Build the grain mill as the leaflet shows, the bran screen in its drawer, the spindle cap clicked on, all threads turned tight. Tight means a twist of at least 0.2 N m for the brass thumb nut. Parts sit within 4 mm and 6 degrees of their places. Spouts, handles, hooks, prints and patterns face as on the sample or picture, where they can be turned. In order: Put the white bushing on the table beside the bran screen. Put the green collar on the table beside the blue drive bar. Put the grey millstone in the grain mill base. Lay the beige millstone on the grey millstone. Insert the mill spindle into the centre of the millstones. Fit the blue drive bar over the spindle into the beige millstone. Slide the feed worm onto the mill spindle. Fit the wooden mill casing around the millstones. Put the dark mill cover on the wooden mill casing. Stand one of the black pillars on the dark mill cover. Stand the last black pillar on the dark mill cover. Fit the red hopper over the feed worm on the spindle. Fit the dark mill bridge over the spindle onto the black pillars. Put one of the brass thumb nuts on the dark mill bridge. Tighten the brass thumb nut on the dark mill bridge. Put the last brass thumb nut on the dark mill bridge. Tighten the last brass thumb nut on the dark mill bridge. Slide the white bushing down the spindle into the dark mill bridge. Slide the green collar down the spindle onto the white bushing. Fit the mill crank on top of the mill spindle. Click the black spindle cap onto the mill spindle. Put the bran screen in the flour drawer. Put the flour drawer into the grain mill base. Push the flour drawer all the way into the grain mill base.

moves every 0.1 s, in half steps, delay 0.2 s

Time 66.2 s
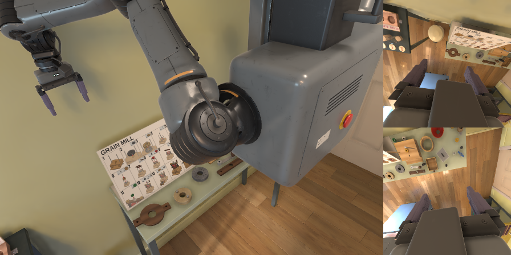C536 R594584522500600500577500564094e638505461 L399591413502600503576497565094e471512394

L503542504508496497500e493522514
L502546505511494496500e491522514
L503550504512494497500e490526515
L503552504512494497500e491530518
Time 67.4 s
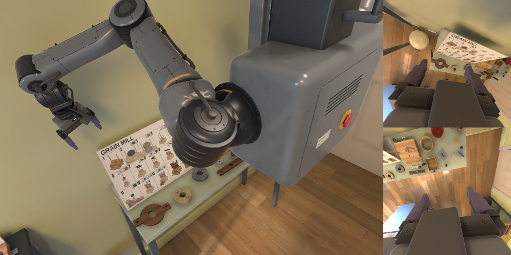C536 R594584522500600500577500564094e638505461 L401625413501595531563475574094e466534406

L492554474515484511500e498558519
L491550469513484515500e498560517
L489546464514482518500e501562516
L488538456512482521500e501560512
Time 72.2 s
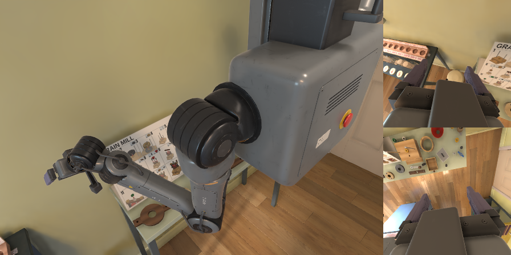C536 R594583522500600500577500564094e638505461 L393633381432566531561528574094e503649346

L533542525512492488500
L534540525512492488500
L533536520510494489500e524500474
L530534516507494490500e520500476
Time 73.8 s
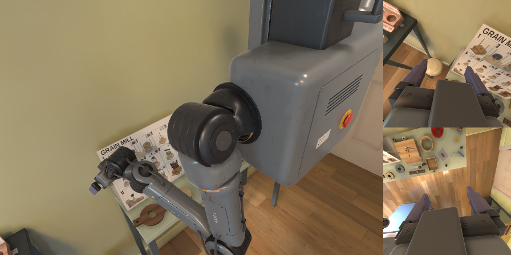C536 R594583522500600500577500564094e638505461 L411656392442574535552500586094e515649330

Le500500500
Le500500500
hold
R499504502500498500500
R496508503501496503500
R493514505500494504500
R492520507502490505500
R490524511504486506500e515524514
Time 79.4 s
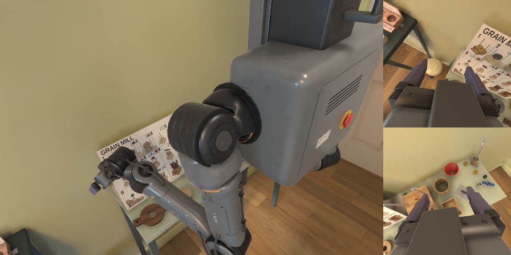C536 R560655517476574563593500536094e603649403 L411655392442574535552501586094e515649330

hold
hold
hold
B499496507
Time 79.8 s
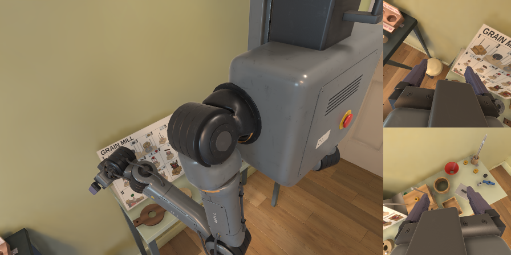C536 R560655516476574563593500536094e602649403 L411655392442574535552501586094e515649330

B498487522
B497477540
B496470554
B495465561
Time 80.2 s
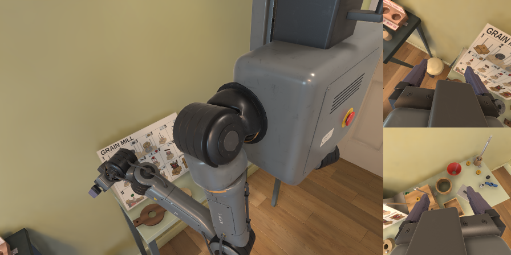C536 R554655519472574561591500542094e605649409 L414655385440574531546501589094e522649330

B495464562
B495467558
B496473548
B497481533
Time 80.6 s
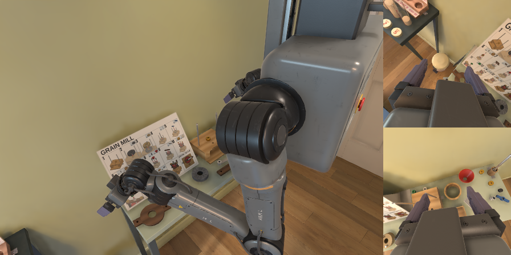C536 R540655525461574555581500558094e609649426 L427656368436574519529500596094e543649333

B499492516
hold
hold
hold
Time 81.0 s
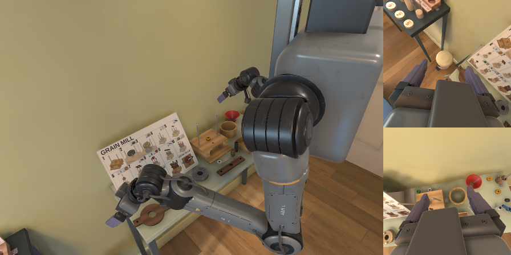C536 R534655526458574552578500563094e610649432 L432655362434574515523500597094e549649335

hold
hold
hold
R486508500497500497460
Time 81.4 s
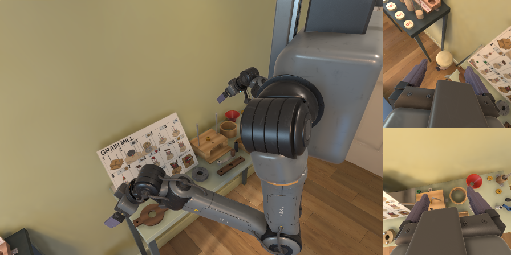C536 R534655526458574552578500563094e610649431 L431655362434574515523500597094e549649334

R472518501494500494460
R452532501488500492460
R436546500484500488500
R426558499481498485460
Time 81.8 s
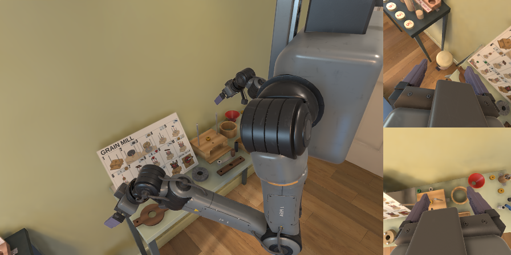C536 R528660526461578549578500563088e612649442 L431656362435574515523500597094e549649335

R429568499480498484500
R432576496481498485500
R438580496484500488500
R443584496484500488500
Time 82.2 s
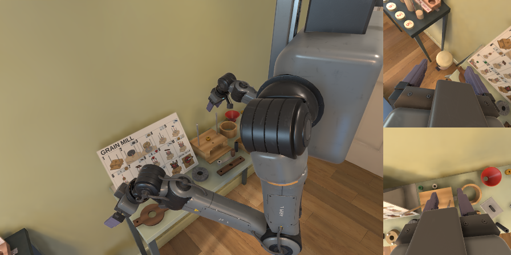C536 R512674526470588536577500564048e600649456 L431655362434574515523501597094e549649334

R448586494484498488500
R448586494484498488500
R449586496486500489500
R452580498486500489500
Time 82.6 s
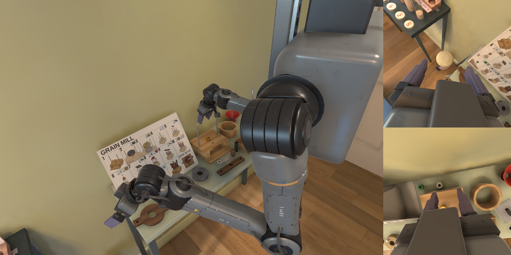C536 R500694525479595525577500564048e586646460 L431655362434574515523501597094e549649334

R459572497487500490500
R474556498493500493500
R491538497
R499520499
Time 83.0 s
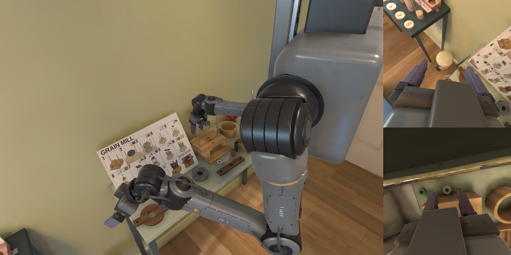C536 R491709524486598517577500564048e572641464 L431655362434574515523501597094e549649334

R500506500
hold
hold
R503510497
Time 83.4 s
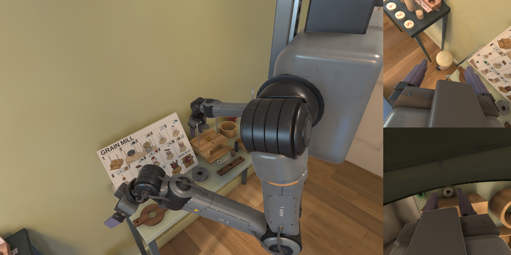C536 R491712524487598517577500564048e571641464 L431655362434574515523501597094e549649335

R503522497497498500500
R503530497
R503530500500500500500
R501528499
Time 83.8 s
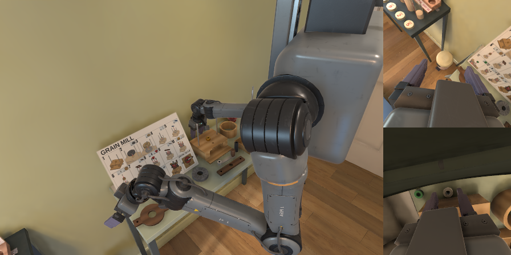C536 R491716524486598515576500565048e570641465 L431655362434574515523500597094e549649335

R501522499
R500512500
hold
hold
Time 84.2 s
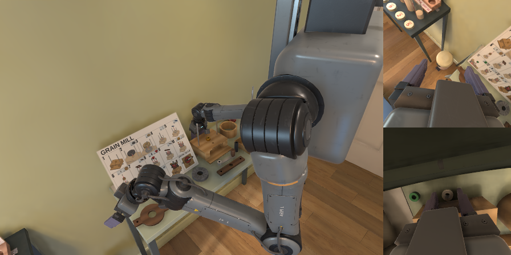C536 R492721524487598516576500565048e569640465 L431655362434574515523501597094e549649334

R500500500500500500468
hold
hold
hold
hold
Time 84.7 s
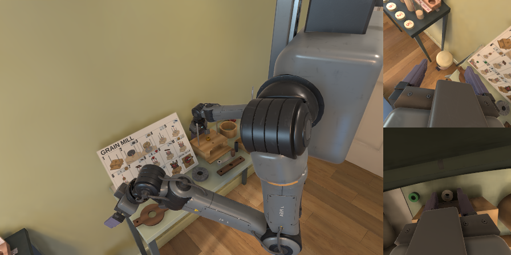C536 R492721524487598516576500565038e569640465 L431655362434574515523501597094e549649335

hold
hold
hold
R500482500
R500464500
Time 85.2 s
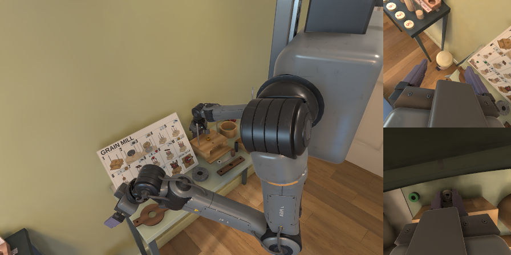C536 R492721524487598516576500565026e569640465 L431655362434574515523501597094e549649335

R503446506500502500500
R507432513500504500500
R516420524500506500500
R531416535500510500500
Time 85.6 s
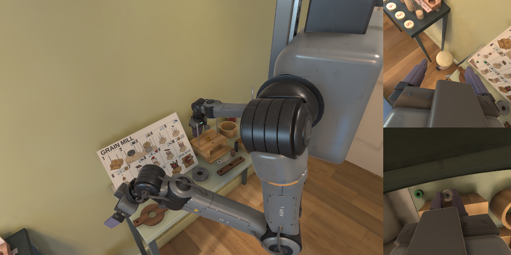C536 R492709525486598516577500563026e572642464 L431655362434574515523501597094e549649335

R555438538499514499500
R577466538499516499500
R593492536500514500500
R603508534500514500500
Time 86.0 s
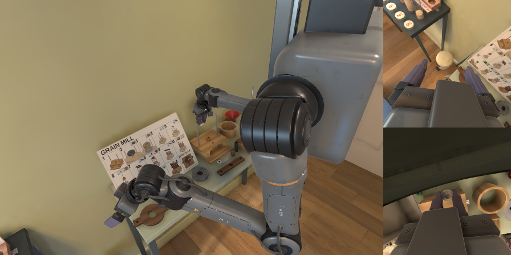C536 R504696533488598517583501556026e579644465 L431655362434574515523500597094e549649335

R604514533501514499500
R601514533501514499500
R603512534500516500500
R604512533500516500500
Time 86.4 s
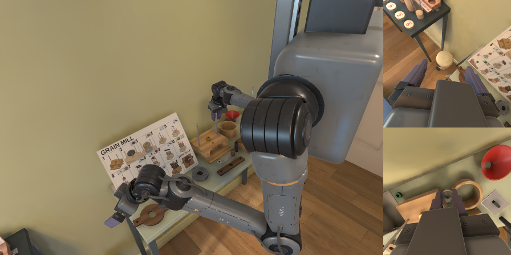C536 R526698540490598518589500546026e590647460 L431655362434574515523500597094e549649335

R604514533501514499500
R603514531501514499500
R603514531499514499500
R601514533499514499500
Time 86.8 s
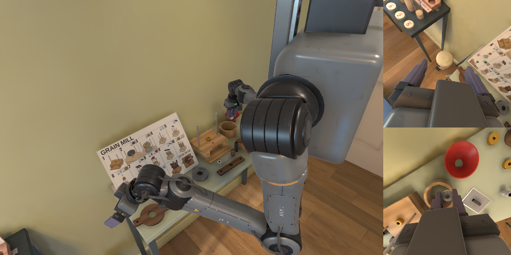C536 R550701548492598520593500536026e596648456 L431655362434574515523500597094e549649335

R597524534500514500500
R590538536500516500500
R569556535501516499500
R545568534501514499500
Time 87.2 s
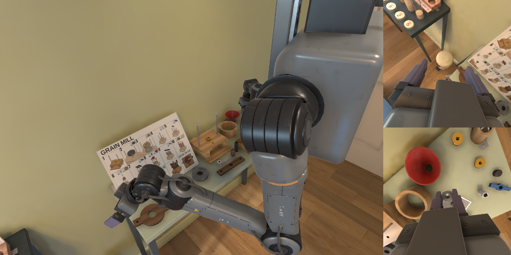C536 R571706555494598519597501525026e597648457 L431655362434574515523500597094e549649335

R522560521500510500500
R509540508
R503520503501502499500
hold
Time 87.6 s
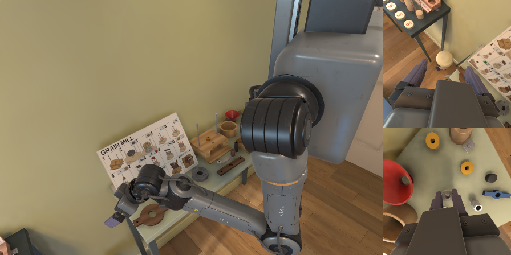C536 R578719560496598520598500518026e597647462 L431655362434574515523500597094e549649335

hold
hold
R500506497
R500510497
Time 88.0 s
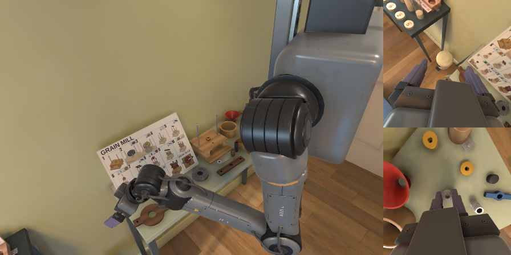C536 R578720560497598520598500517026e597647462 L431655362434574515523500597094e549649335

hold
hold
R499500501
hold
R500500500501500501515
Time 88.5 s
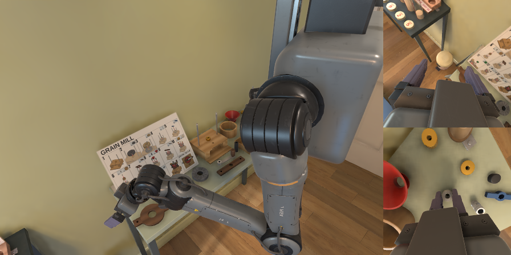C536 R578721560497598520598500517026e597647462 L431655362434574515523501597094e549649335

hold
hold
hold
hold
hold
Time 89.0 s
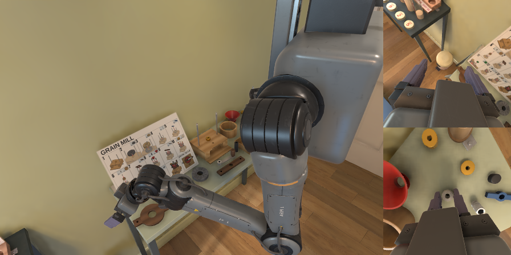C536 R578721560496598521598500517041e597647462 L431655362434574515523501597094e549649335

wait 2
R500484497
R498466493
R483452489499494499500
R462448488496488499497
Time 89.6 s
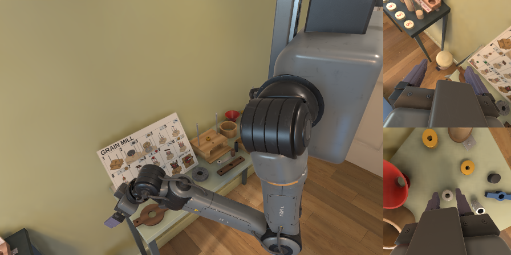C536 R578718560496598521598500517041e597648460 L431655362434574515523500597094e549649335

R435448490496478499500
R412452491497470497500
R402458487497468497500
R401462483497468497500
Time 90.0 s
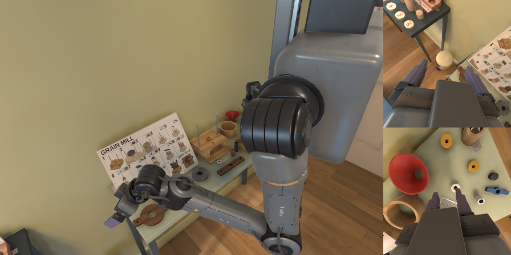C536 R567707557495598518595499530041e596648461 L431655362434574515523501597094e549649334

R402466473497466497500
R401472461497464500500
R403480451497462500500
R405486446496464499500
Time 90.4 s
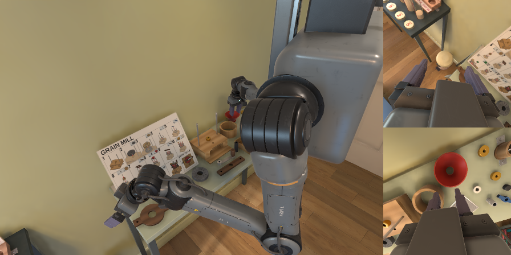C536 R545699552493599515585498553038e590646463 L431655362434574515523500597094e549649334

R408488443497464497500
R408488443499464499500
R409490441497464500500
R408490440497464500500
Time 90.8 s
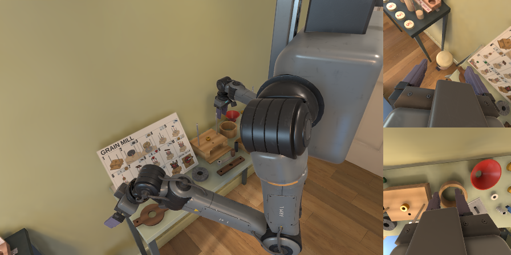C536 R524696540491599511566498575038e584645463 L431655362434574515523501597094e549649334

R407488441497464500500
R408492443497464497500
R412506444497462497500
R417520448497462500500
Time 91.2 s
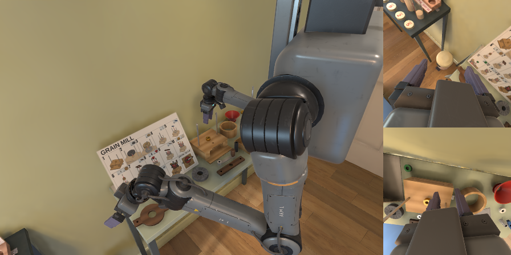C536 R503693527489599506543499590038e575643463 L431655362434574515523501597094e549649334

R423542454499464501500
R428558459500464500500
R435568463500466500500
R444568469499470501500
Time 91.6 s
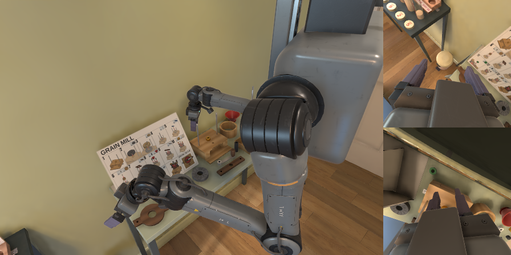C536 R485700516490599502515500599038e565638466 L431655362434574515523501597094e549649334

R466556481499480501500
R486538492500492500500
R499520499500498500500
R500506500
